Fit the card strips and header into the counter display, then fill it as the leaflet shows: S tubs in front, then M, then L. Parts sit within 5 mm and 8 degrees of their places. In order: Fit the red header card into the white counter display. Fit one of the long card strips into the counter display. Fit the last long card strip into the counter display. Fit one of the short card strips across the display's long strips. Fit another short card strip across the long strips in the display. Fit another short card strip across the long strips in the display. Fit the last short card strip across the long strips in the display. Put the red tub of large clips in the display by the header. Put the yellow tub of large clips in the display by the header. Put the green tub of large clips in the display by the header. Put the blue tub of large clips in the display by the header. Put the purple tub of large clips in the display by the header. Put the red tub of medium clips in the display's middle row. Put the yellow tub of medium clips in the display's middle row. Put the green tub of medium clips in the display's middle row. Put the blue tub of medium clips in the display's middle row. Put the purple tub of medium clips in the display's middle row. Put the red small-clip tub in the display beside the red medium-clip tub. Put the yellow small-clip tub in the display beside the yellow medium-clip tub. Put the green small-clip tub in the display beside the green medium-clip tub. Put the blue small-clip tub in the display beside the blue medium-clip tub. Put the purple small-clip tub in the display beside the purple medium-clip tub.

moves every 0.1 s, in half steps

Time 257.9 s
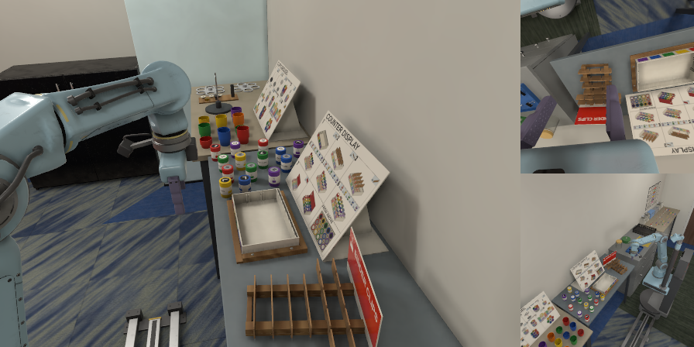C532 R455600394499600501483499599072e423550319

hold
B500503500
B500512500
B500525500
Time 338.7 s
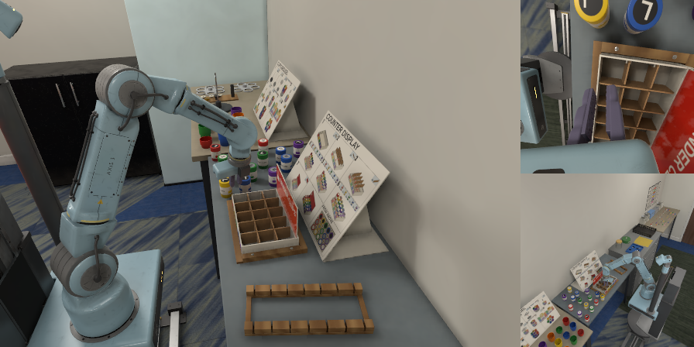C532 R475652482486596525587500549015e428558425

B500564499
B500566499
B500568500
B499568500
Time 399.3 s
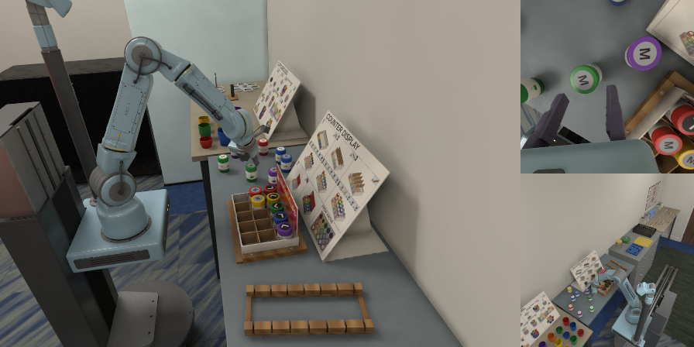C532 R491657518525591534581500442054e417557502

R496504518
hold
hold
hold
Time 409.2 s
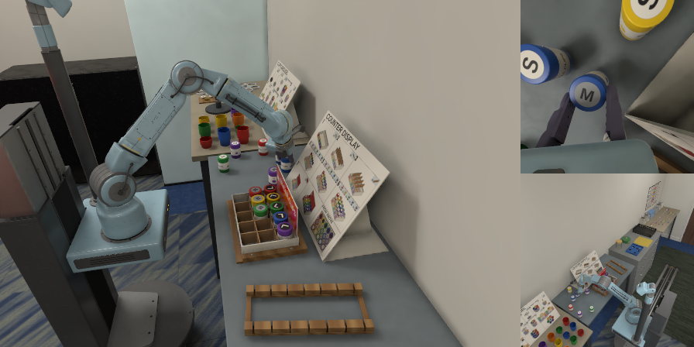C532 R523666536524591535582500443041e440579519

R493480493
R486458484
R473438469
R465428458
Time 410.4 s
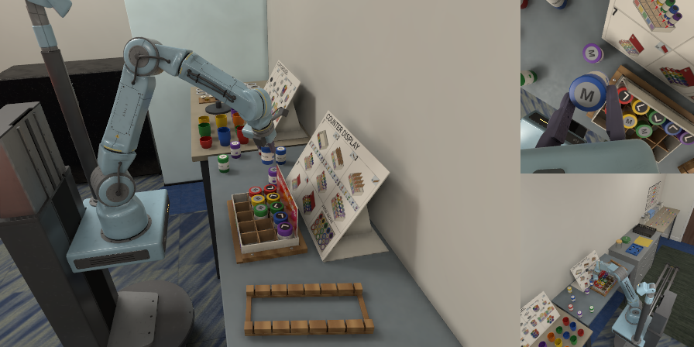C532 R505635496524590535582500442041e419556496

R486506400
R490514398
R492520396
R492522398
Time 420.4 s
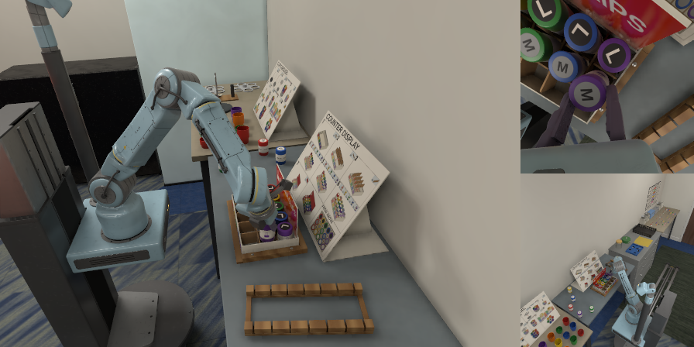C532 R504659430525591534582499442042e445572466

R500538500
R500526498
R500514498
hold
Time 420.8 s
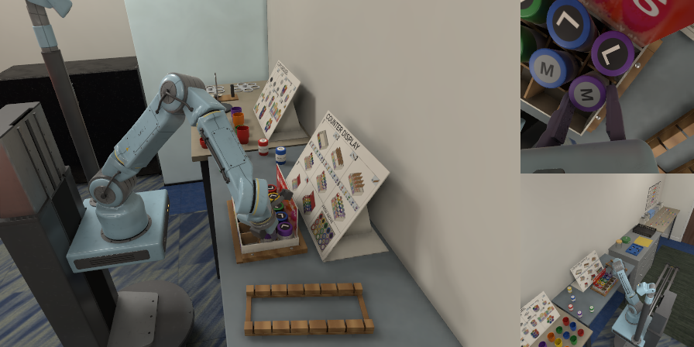C532 R504665430525591534582500442042e448574465

hold
hold
R500500500500500500511
hold
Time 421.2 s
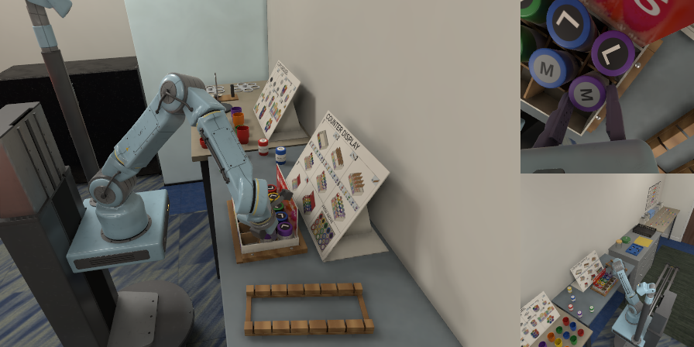C532 R504665430525591534582499442048e448574465

hold
hold
R502488500
R502470500
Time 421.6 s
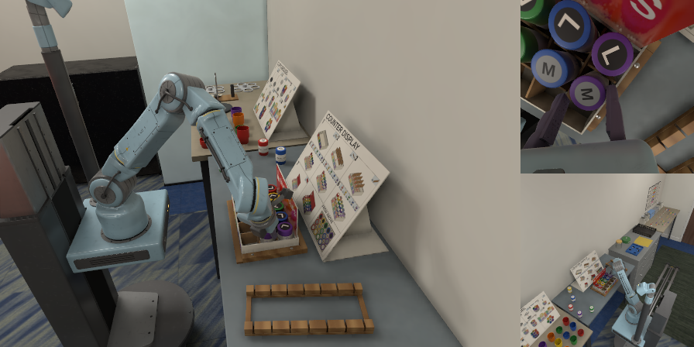C532 R504663430525591534582499442053e447574465

R500448514
R498430538
R495424564
R494438582
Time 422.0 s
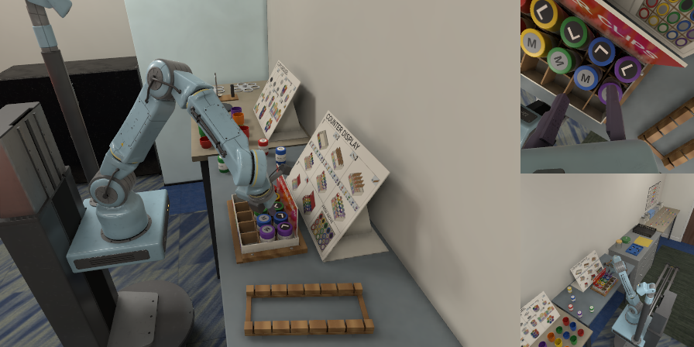C532 R503649440525591534582499442053e439566471

R497452596
R498466604
R500478607
R500488607
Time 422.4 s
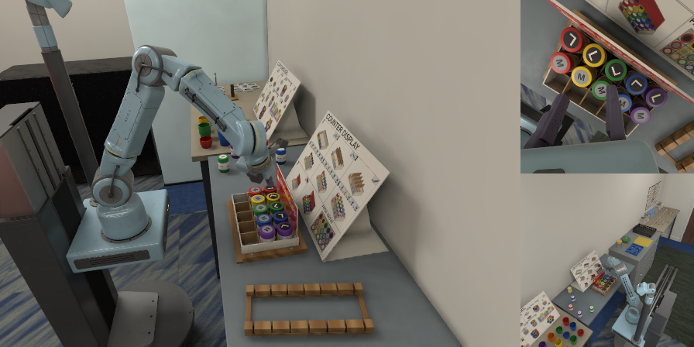C532 R503643460525591534582499442053e429560482

R501496611
R501500611
R501504611
R501506609
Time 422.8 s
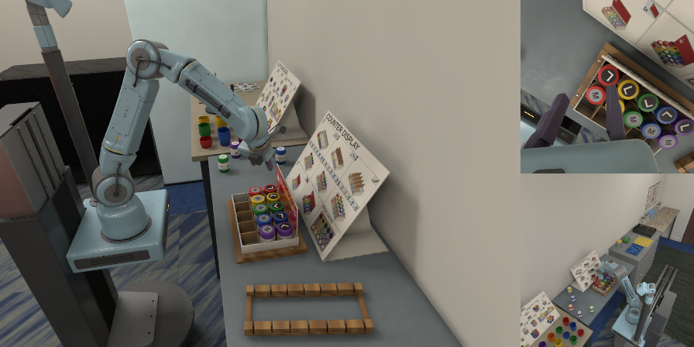C532 R503642487524591534582500442053e423557492

R501512611e486502549
R501514609
R503516609500500498500
R503516609
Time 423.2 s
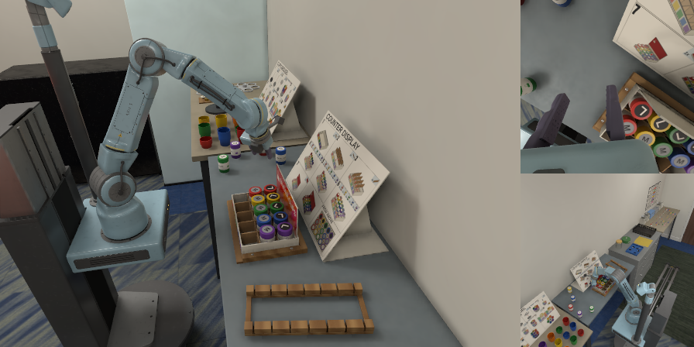C532 R503646511525591534582499442053e420558502

R501516609
R502516607
R501518611
R501518611
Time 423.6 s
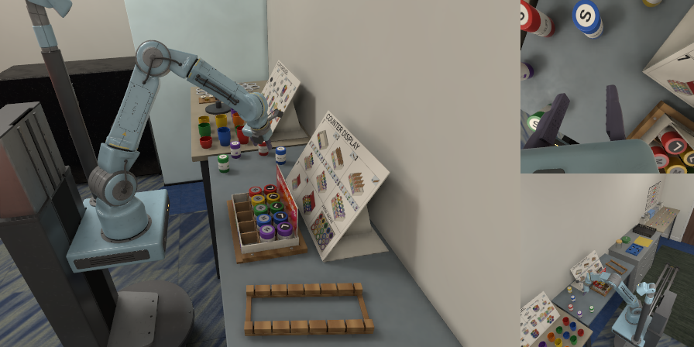C532 R503650535525591534582500442053e419562513

R502518607
R501518609
R501518609
R500518607
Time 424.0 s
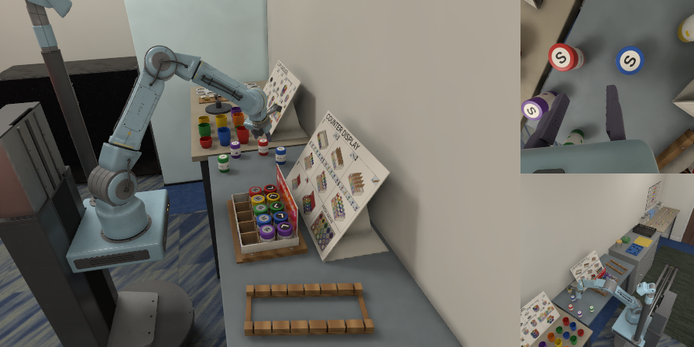C532 R503654558524591534581500442053e419569526

R499520595
R499518576
R500512548
hold
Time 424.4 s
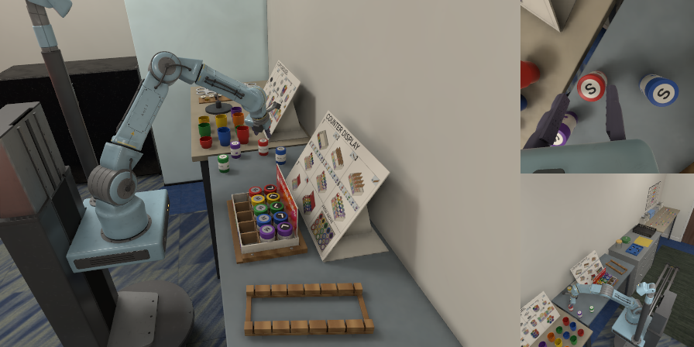C532 R503657573524591534582500442053e419575535

R500500502
hold
hold
R496516498
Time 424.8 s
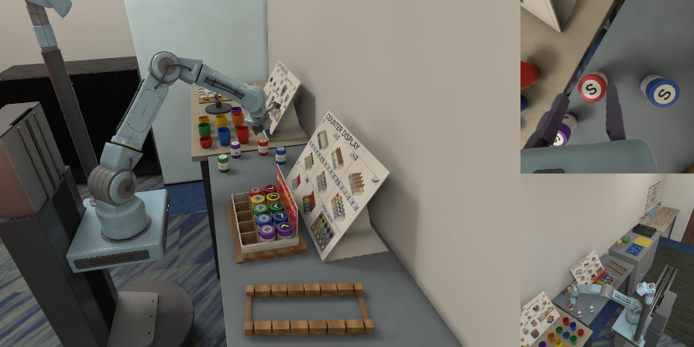C532 R503657573524591534582500442053e419575535

R495532495
R496536498
R496530500e505510509
R494526501e503510508
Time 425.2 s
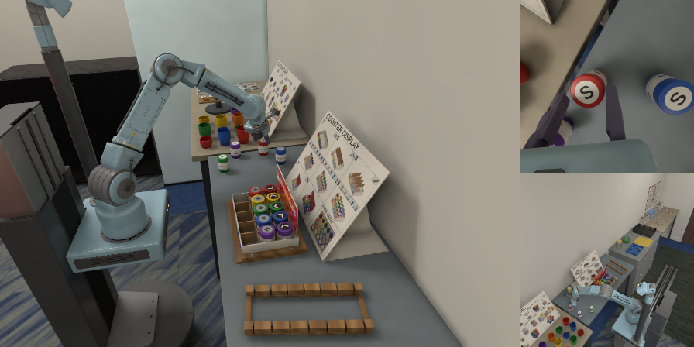C532 R501665572524591534581500442053e420577537

R496518504e501506506
Re502502502
hold
R500500500502500500500
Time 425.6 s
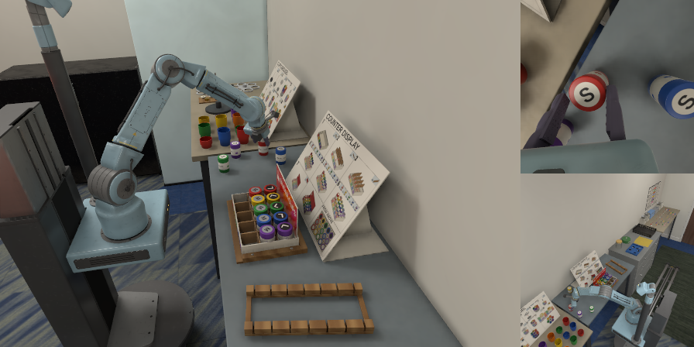C532 R501666573524591534582500442053e421578537

hold
hold
R500500500500500500460
R500500500500500500460
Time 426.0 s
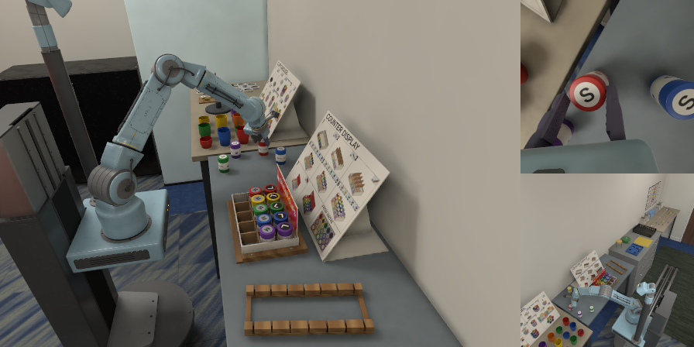C532 R501666573524590535581500442048e421578537

R500500500500500500460
R500500500500500500460
R500500500500500500490
R500500500500500500490
R498498498500500500490
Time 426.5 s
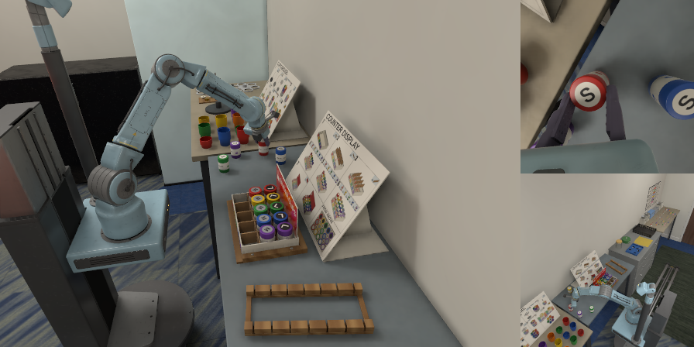C532 R501666573524590535581501442042e421578537

R495480489
R493462475
R486450448
R481452423
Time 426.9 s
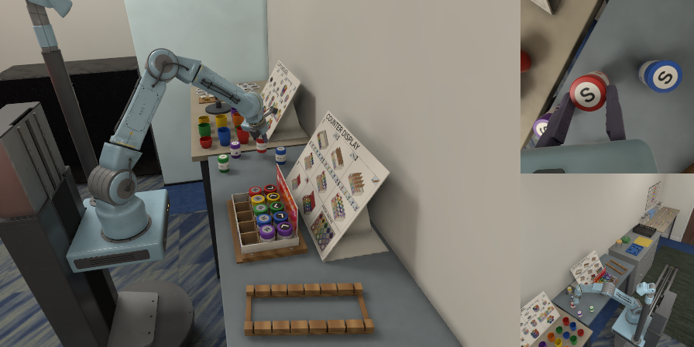C532 R499658564525590535582500442042e418572532

R478458409
R479466405
R480474399
R480478399
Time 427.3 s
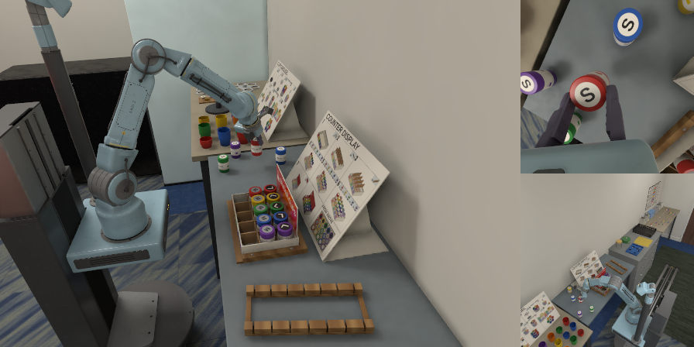C532 R494651543525590535582500442042e414562518

R480482399
R480482399500500502500
R480484397
R480486397
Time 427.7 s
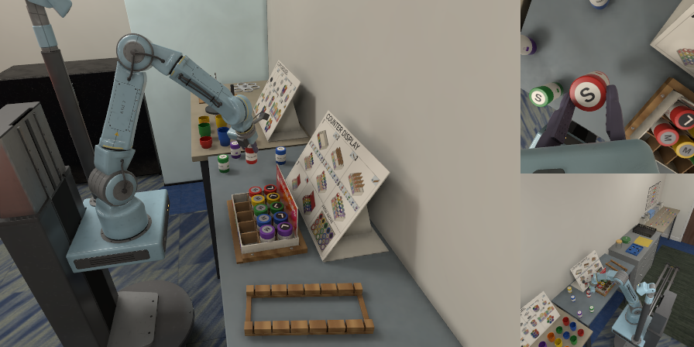C532 R490647521525590535582500442042e410555504

R480490397
R480490397
R482490397
R480492395
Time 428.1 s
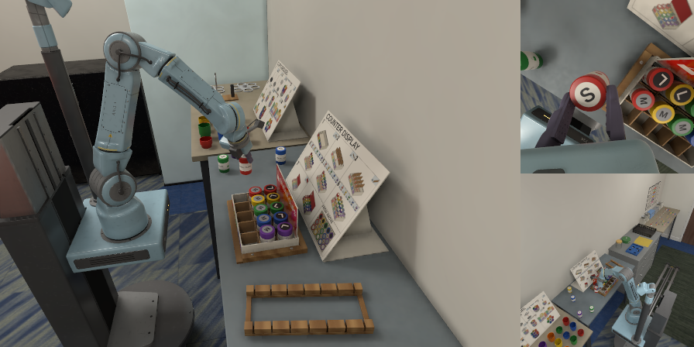C532 R486645498525590535582500442042e408552493

R482498395
R485502404e510500479
R491508422e518504488
R494512445
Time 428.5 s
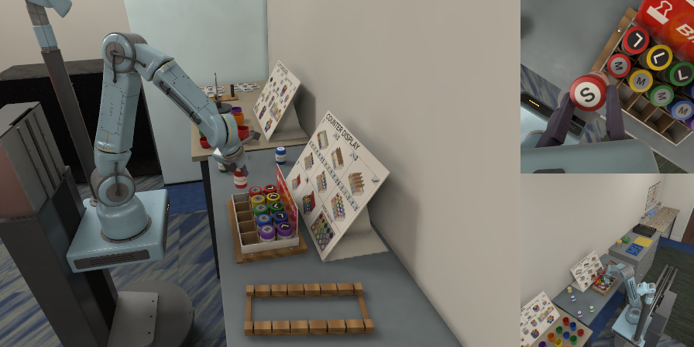C532 R483646479525590535582500442042e409551487

R498510470
hold
hold
hold
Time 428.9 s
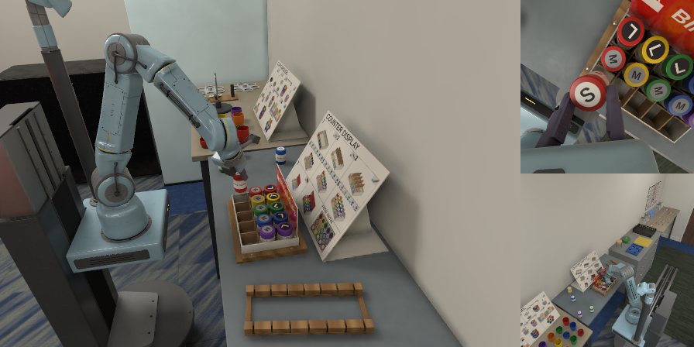C532 R483647477525590535582500442042e411552487

R500518500
R498534500
R496538500
R496536500500500498500
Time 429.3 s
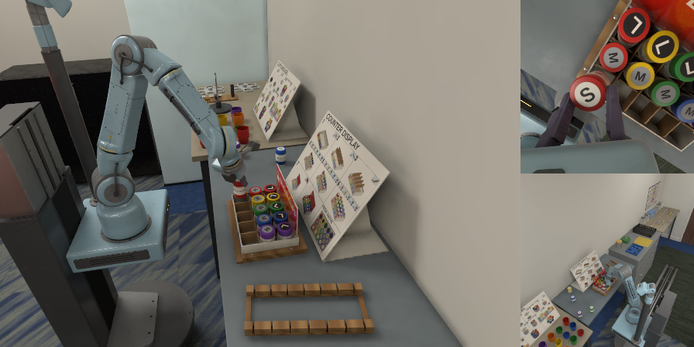C532 R482653477525590535582500442042e415553488

R498536500
R500534502
R500534500
R500536500
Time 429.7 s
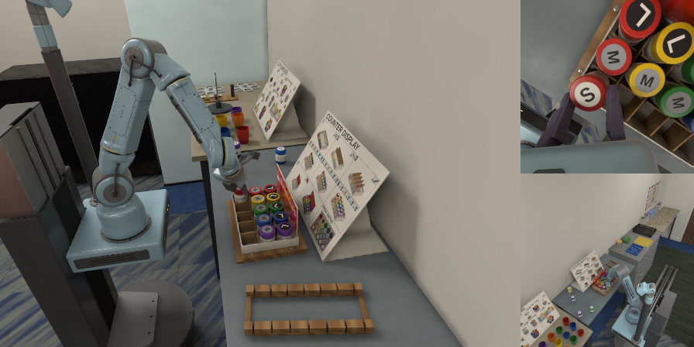C532 R482661477525590535582499442042e420556488

R500530500
R500518500
R500508500
hold
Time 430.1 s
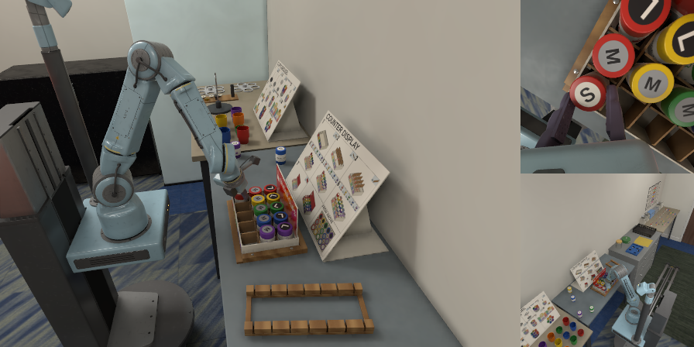C532 R482665477525590535582499442042e424558489

R500500500
hold
R500500500500500500511
hold
hold
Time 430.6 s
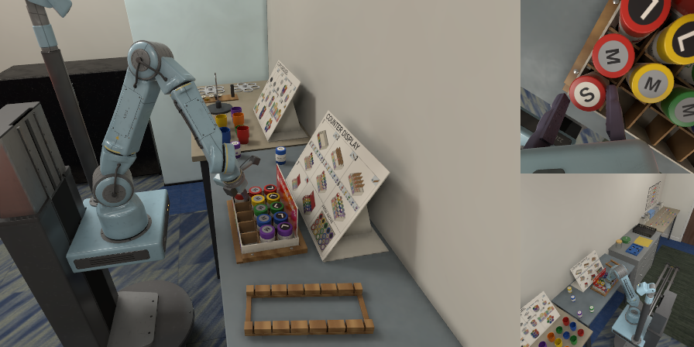C532 R482665477525590535582499442053e424558489

hold
R500498500
R500484498
R504466500500502500500
R514450518500506500500
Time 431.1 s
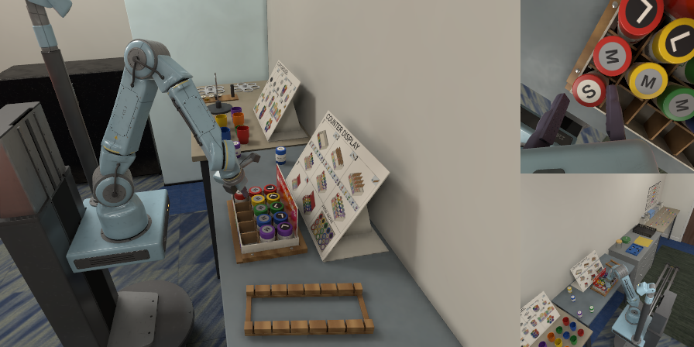C532 R483661477526590535581499442053e421556489

R525442541500512500500
R535452564500518500500
R543466580500522500500
R548476588500524500500
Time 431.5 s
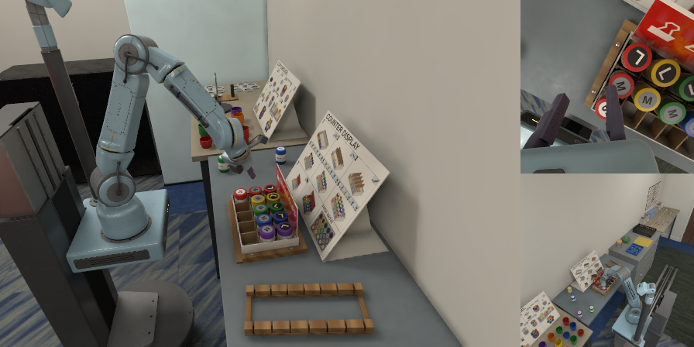C532 R490651490529590531574500432053e414554494

R550478588500526500500
R549478584500526500500
R548478588500524500500
R546476588500524498500e499526574
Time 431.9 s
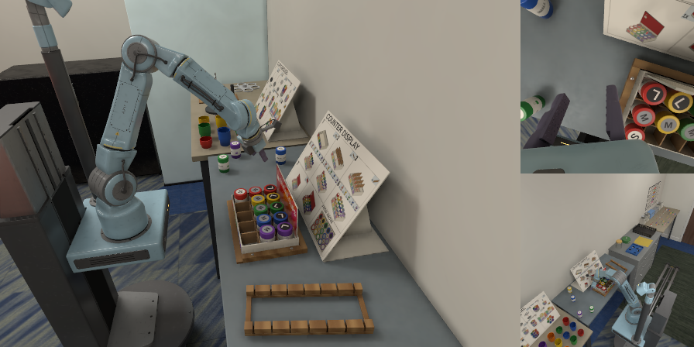C532 R500646509534591525560500420053e414557507

R548476588500526498500
R551482584500524500500
R557488579500524500500
R569504568500522498500
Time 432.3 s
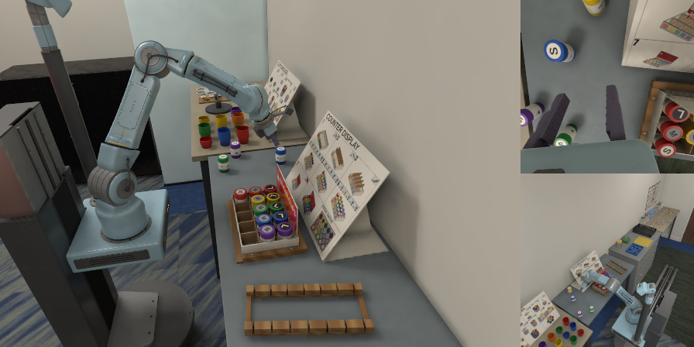C532 R511642527538591518543500410053e416566525

R579520551500520498500
R587536532500518500500
R588546520500516500500
R587550512500512498500
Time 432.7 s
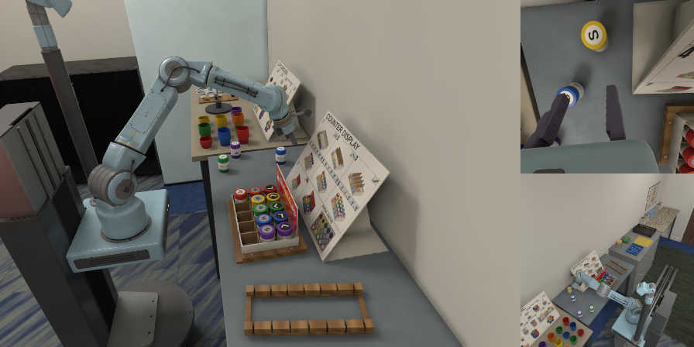C532 R529649536540591513530500405053e430582535

R583550510500512498500
R570540508500510498500
R548528506500506500500
R526514499500504500500
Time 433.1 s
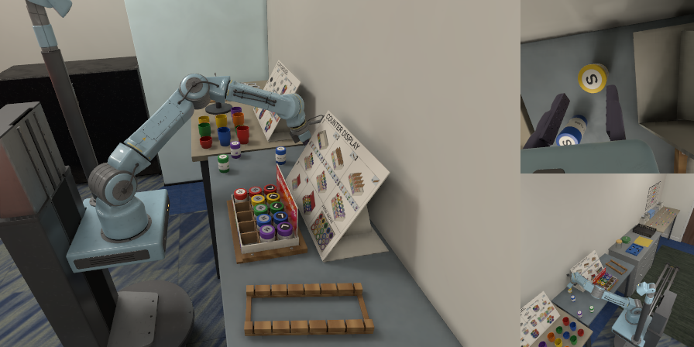C532 R544658538541591509523500403053e443596537

R510506497
hold
hold
R502514498
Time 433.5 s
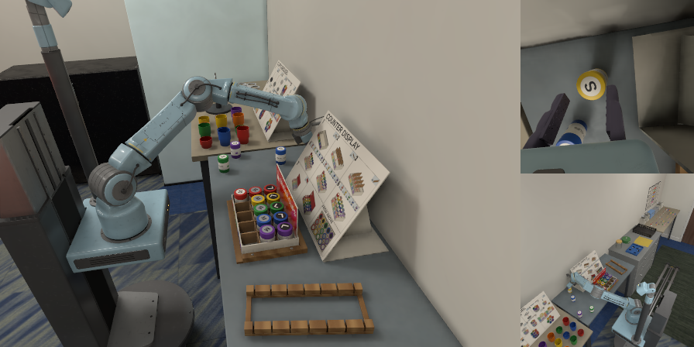C532 R545659538541591509522500402053e444598537

R504526500500500498500
R504532502
R500528504
R500522504
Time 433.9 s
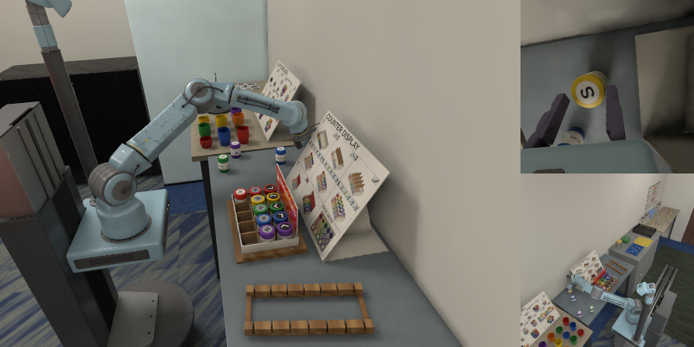C532 R546665538541591509522500402053e445600538

R500516504
hold
hold
hold
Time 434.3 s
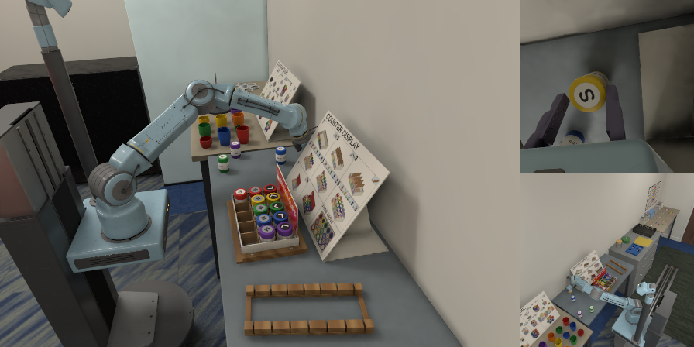C532 R546667539541591509522500402053e445601538

R500500500500500500460
R500500500500500500460
R500500500500500500460
R500500500500500500490
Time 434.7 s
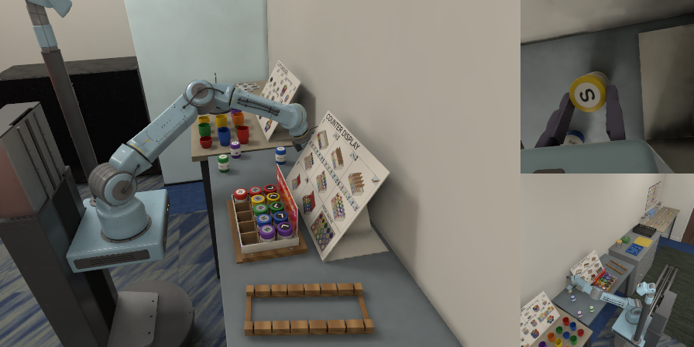C532 R546667539541591509522500402042e445601538

R500500500500500500490
R500500500500500500490
R494488499
R484466496
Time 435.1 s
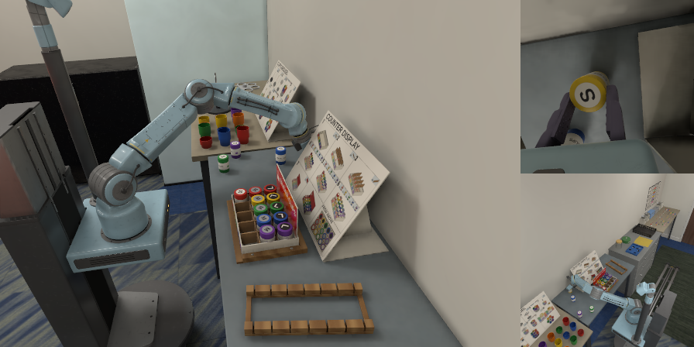C532 R545665539541591509522500402042e444600538

R471442493
R457428489502498500500
R447420486
R442416481500498502500
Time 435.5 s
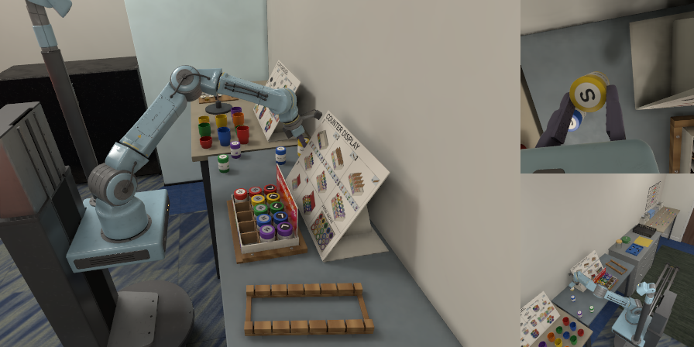C532 R535649536542590510523501403042e435588536

R441418475500496502500
R437420469500494500500
R434426460500490500500
R433434452500488502500
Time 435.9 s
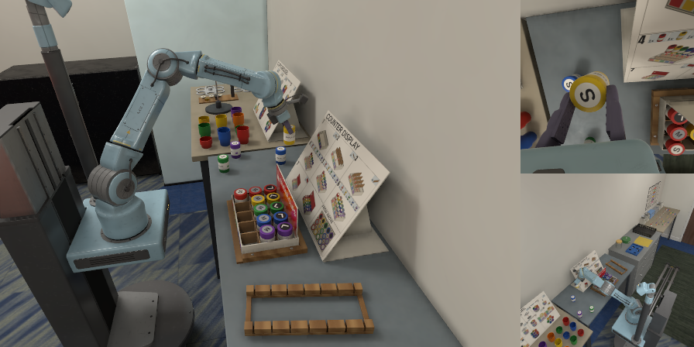C532 R521632529541590513529501404042e422573530

R434448442500486502500
R433460434500482502500
R436478426500478502500
R441496417500476502500
